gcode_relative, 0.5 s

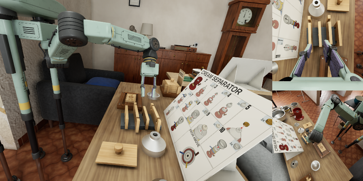R 752 -151 125, 4 -48 -88, -100 -8 0, 37. Base. Camera 692 -746 368, 0 93 -37, 99 4 10

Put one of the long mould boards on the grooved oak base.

G91 G1 X32.5 Y-47.2 Z-7.7 A-10.9 B-0.2 C1.9 S29.4
